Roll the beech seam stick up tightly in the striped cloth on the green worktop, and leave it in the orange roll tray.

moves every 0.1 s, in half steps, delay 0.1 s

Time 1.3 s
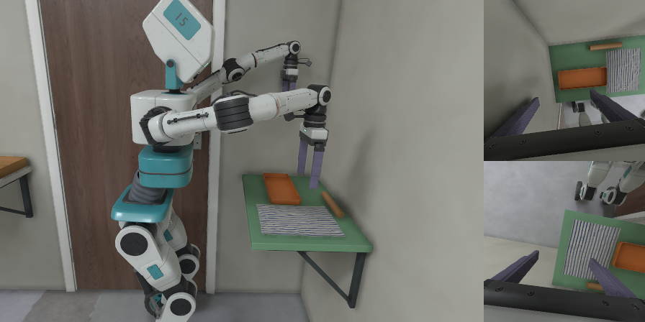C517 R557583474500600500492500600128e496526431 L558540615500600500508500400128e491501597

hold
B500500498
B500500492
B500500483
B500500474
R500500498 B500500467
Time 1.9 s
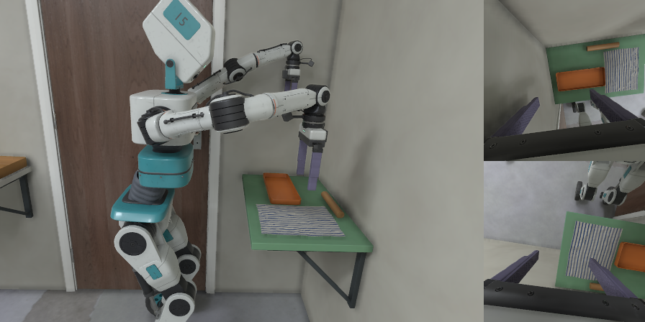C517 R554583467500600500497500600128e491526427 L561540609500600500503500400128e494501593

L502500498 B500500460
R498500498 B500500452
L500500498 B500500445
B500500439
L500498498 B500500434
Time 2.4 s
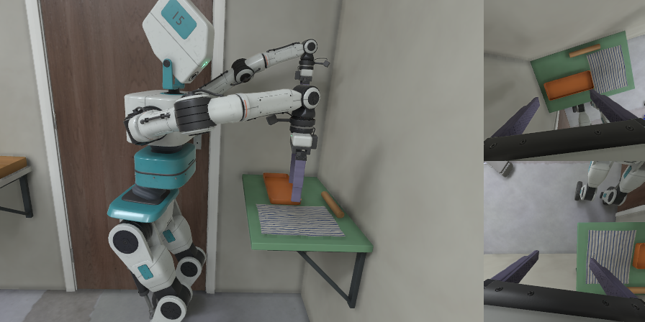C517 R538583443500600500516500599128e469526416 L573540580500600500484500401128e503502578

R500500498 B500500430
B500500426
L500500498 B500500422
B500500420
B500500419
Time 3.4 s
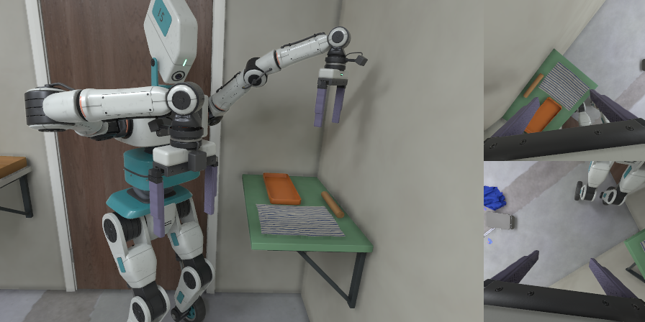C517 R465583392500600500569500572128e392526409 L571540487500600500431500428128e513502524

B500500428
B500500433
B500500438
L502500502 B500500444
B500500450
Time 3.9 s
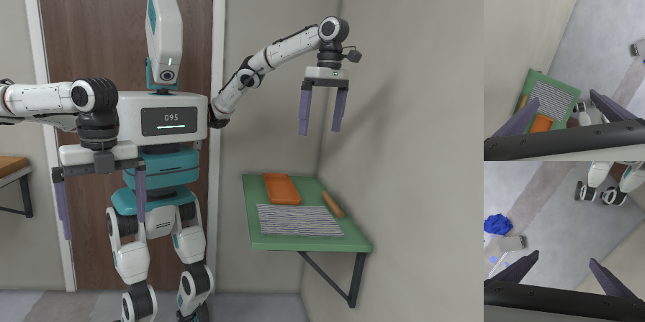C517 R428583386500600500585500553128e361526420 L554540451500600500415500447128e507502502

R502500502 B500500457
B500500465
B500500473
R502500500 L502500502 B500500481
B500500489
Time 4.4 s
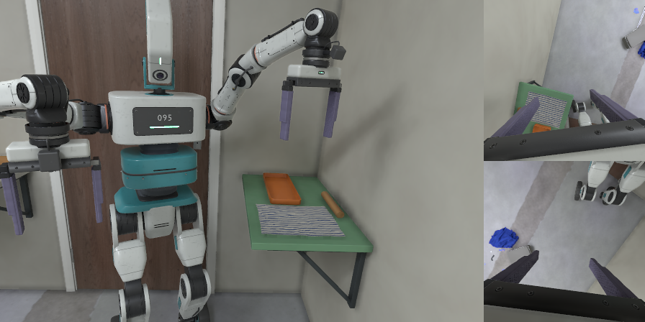C517 R409583386500600500591500542128e348526428 L542540435500600500409500458128e502502491

R502500500 L502500502
hold
hold
hold
hold
hold
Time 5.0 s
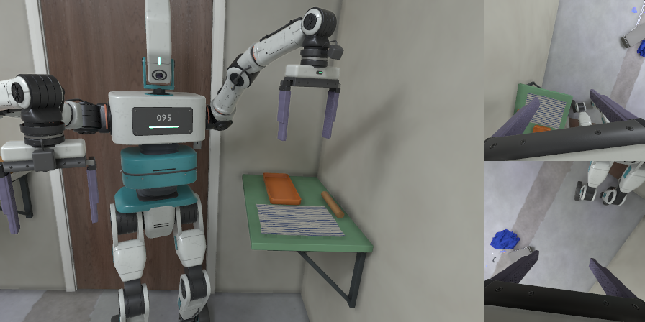C517 R409583386500600500591500541128e347526429 L542540434500600500409500458128e501501491

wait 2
L500500500498502502500
L502502498498504504500
L502502498496506504500
L502502498496506504500e498502498
L500498498496506504500
L502500496494508504500
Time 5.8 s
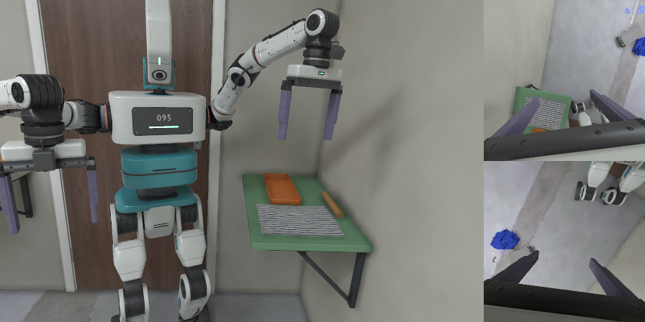C517 R409583386500600500591500541128e347526429 L542540434497600497407496463128e502502491

L504500496492510506500e502504500
L502498496492510506500
L502498494490512505500e504502496
L506494492488514505500
L506494492488514505500e506504498
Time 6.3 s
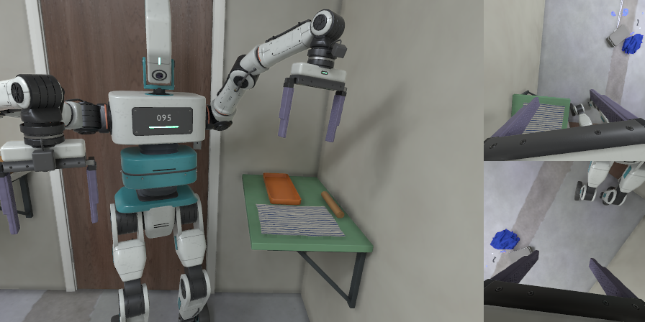C517 R408583386500600500591500541128e347527429 L543540433491599490404489473128e503502491

L505492490486514505500e504506496
L505490488484516505500e504506498
L507486488482518503500e506504500
L509482487482520501500e506504500
L509478487480520499500e506504498
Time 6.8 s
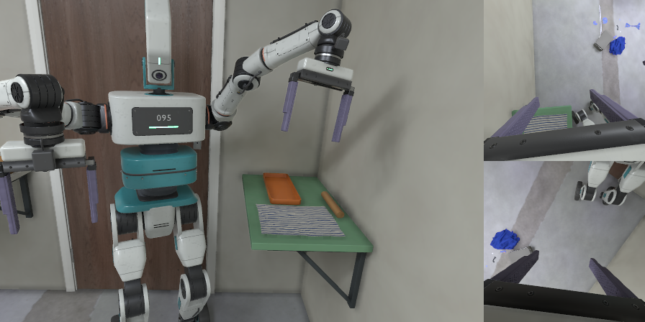C517 R409583386500600500591500541128e347526429 L545537430485596478402483490128e505504490

L511476485478522497500e504504498
L511472483476522495500e504506500
L511466481474524493500e506506500
L511462481471526490500e506504498
L509458481471528488500e504504498
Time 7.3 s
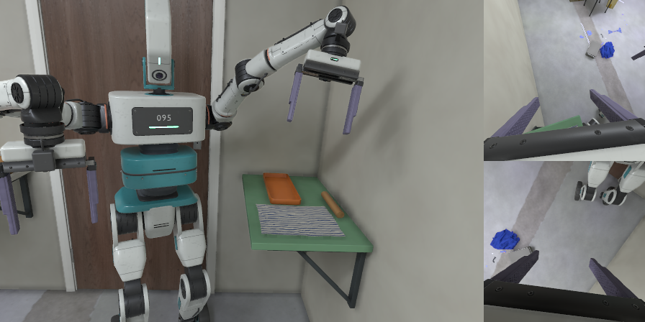C517 R408583386500600500591500541128e347526429 L548529425482590461402488516128e507505490

L507454482471530484500e504506498
L505448482469532480500e504506498
L501444482469534478500e504510500
L495440482469536474500e504508498
L491438482468536470500e502508496
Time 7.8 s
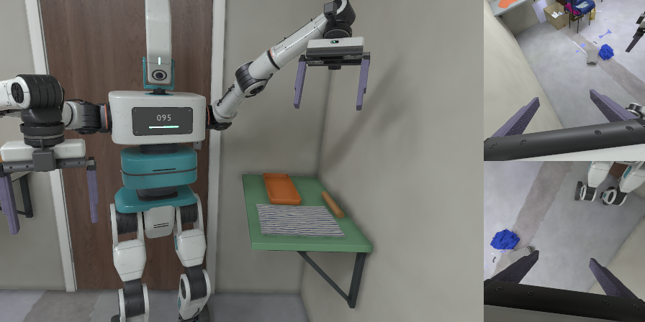C517 R409583386500600500591500541128e347526429 L549515420483580442412514545128e508506490

L485436485468538466500e502508496
L483440489474534463500e504508496
L490448495482522467500e504506498
L500458502492506470500e504502500
L513466511501488476500e504500500
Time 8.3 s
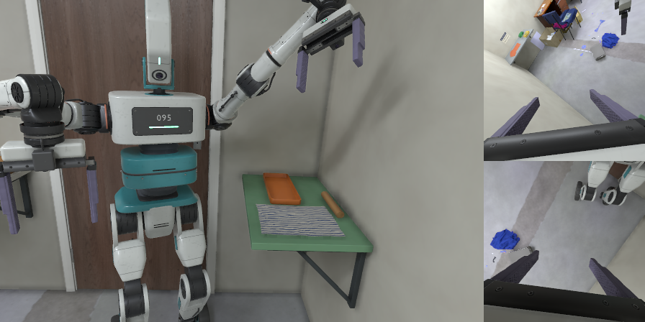C517 R409583386500600500591500541128e347526429 L546499418490570430437550560128e509508489

L519474515507478480500e504498502
L521478517509472481500e504498502
L521482515509470481500e502498500
L519482515509470481500e502498502
L517484513509470479500e504498502
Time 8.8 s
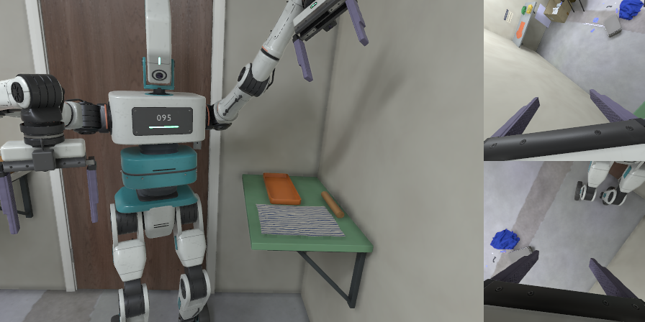C517 R409583386500600500591500541128e347526429 L551493422520574436436559549128e509507490

L515486513509472479500e502500502
L515490511509472479500e502502500
L515492511509472479500e504502500
L515494509507472480500e504502500
L512496507507472478500e502502498
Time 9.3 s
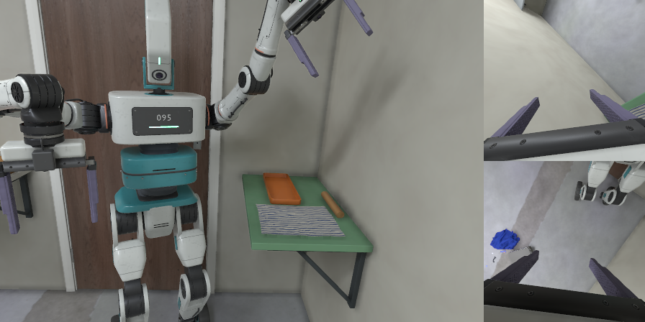C517 R409583386500600500591500541128e347526429 L555490425550572452437568537128e510508490

L508496508509476478500e502502500
L504494504511484477500e504498504
L498492502513492477500e506496506
L492496498515500477500e510496505
L490500495519506479500e509496510
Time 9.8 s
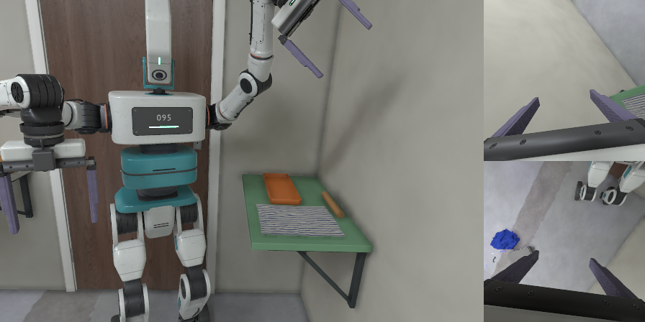C517 R409583386500600500591500541128e347526429 L556488426572562468448578535128e512508491

L490506495523510481500e508492508
L488508495527512483500e509490512
L488516495531516484500e511486513
L490524497533516488500e511488515
L494532500536516490500e511488515
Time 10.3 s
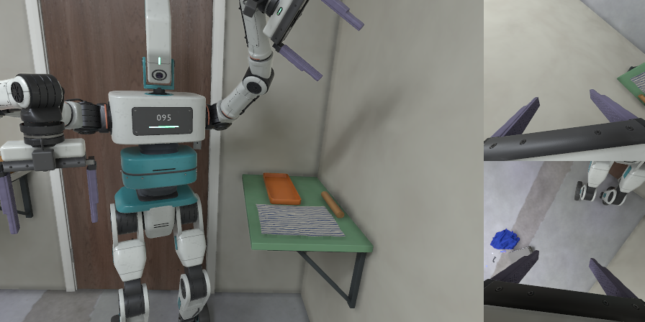C517 R409583386500600500591500541128e347526429 L553491425579556475466573559128e514505494

L496540502538514492500e511490515
L500544506536512496500e511490515
L500546504532514498500e513488519
L492546496526518501500e515486525
L475548487516522505500e516482529
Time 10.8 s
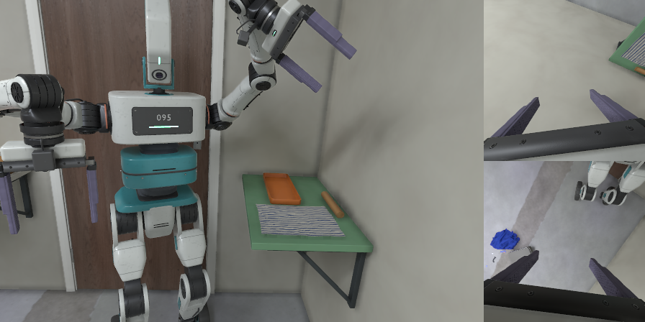C517 R409583386500600500591500541128e347526429 L552502425580558483480552583128e518502499

L459550480507526510500e518480533
L449558483501524514500e520482535
L445566489501522518500e518482535
L444574499503518522500e516484535
L443582511505516526500e516486533
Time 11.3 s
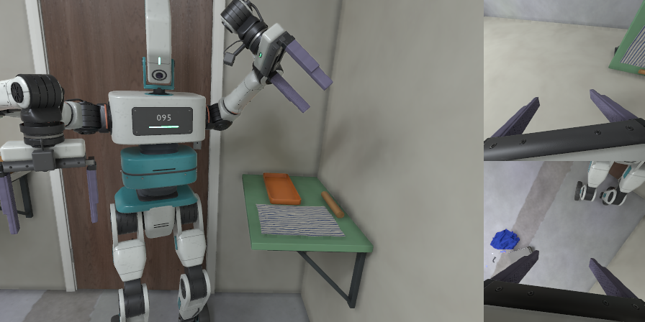C517 R409583386500600500591500541128e347526429 L540518422568567470494546589128e522497508

L445586523507512528500e518488533
L448586533510506530500e514488531
L450584539512502529500e512490529
L452582545512500529500e512492529
L453580551512498529500e514494529
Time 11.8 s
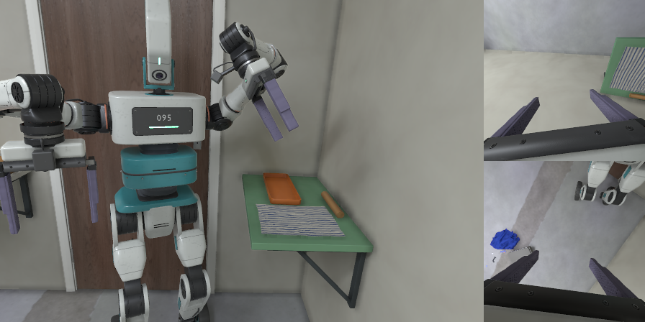C517 R409583386500600500591500541128e347526429 L526542430547584472489537592128e526494517

L455574554514494529500e511494527
L455566556514492529500e509494524
L457560556513492527500e511496523
L461552554511492525500e509498522
L463548552511490523500e507498520
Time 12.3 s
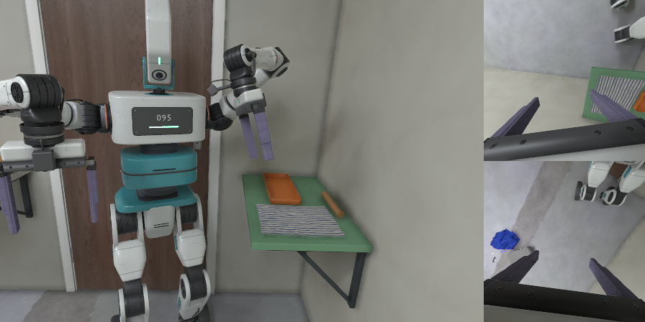C517 R409583386500600500591500541128e347526429 L514560445525596484476522595128e529492524

L464540548511490521500e507498516
L466534544511490519500e507500514
L470530542509490518500e505500514
L474524535509490514500e505500512
L478520531509492512500e504500508
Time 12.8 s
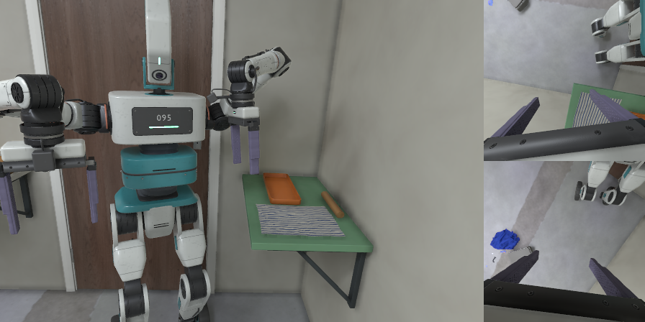C517 R409583386500600500591500541128e347526429 L505571457508600495464508593128e531492528

L481516525507494510500e502500508
L487512519504494508500e502500508
L491508515502496506500e502500506
L494504508502498504500
hold
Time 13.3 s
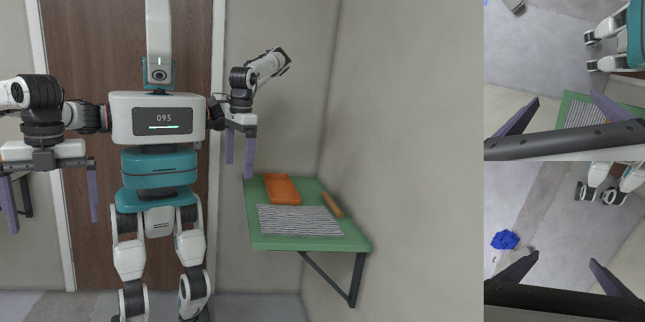C517 R409583386500600500591500541128e347526429 L501574463501600499459501591128e531492530

hold
hold
B506500500
B517500500
B531500501
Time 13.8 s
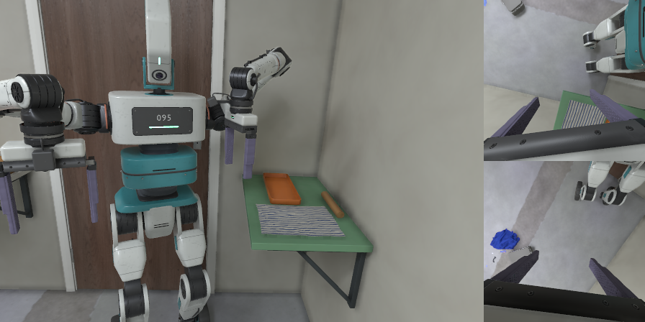C517 R409582385500600500591500541128e349526426 L501574462500600500458500591128e533492527

B543500501
B553500500
B558500500
B560500501
B558500501
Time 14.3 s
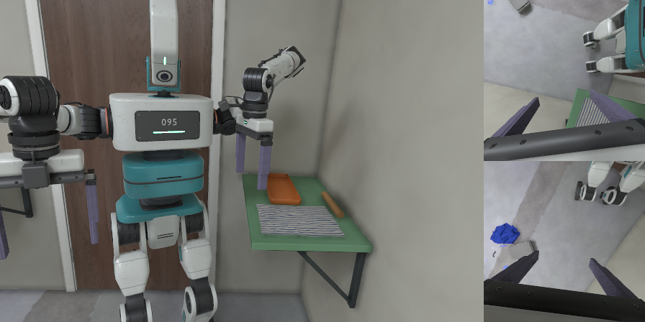C517 R420583361500600500591500542128e361526400 L512574437500600500458500591128e544492502

B553500501
B545500500
B533500500
B519500500
B506500501
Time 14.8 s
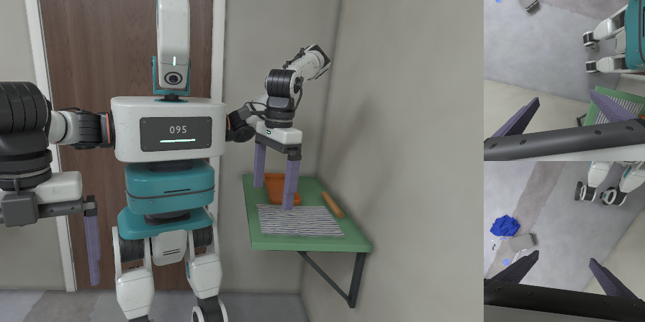C517 R431583338500600500591500542128e370526380 L523574415500600500458500591128e554492482

B500500505
B499500513
B500500522
B500500530
R502500500 L500500502 B500500537
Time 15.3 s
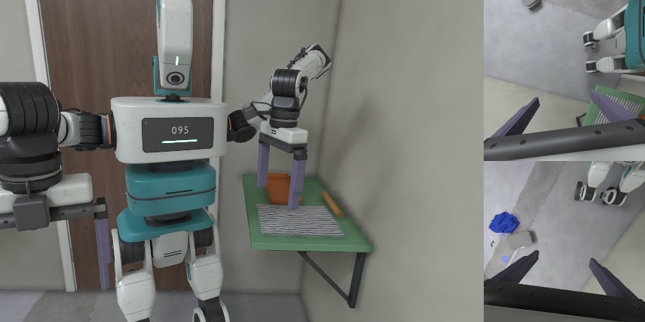C517 R439583337500600500589500546128e377526376 L526574419500600500454500589128e554492489

B500500545
R502500500 B501500552
L502500500 B501500558
R502500502 B500500563
L500500502 B500500568
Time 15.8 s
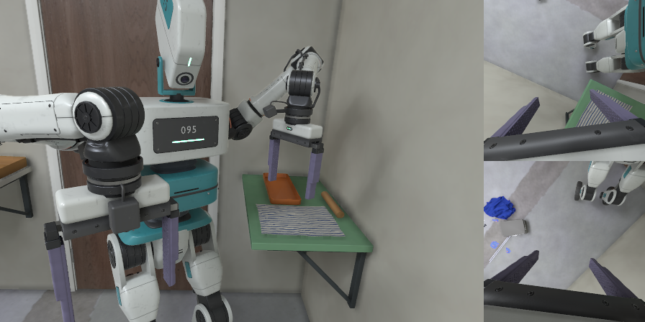C517 R468583339500600500578500562128e401526365 L538574436500600500438500578128e551492512

B500500572
R502500500 B500500576
B500500579
B500500581
B500500582
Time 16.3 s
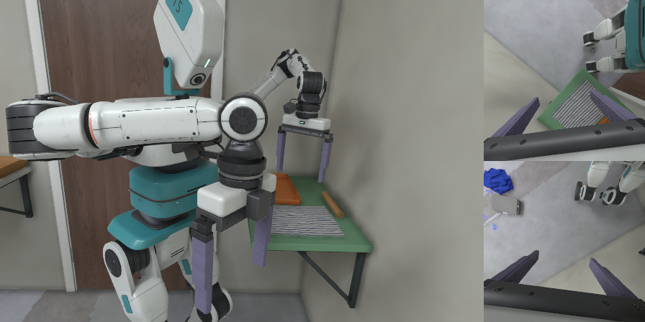C517 R509583353500600500557500582128e439526358 L549574466500600500418500557128e540492542

B500500582
B500500581
B500500579
B500500577
B500500575
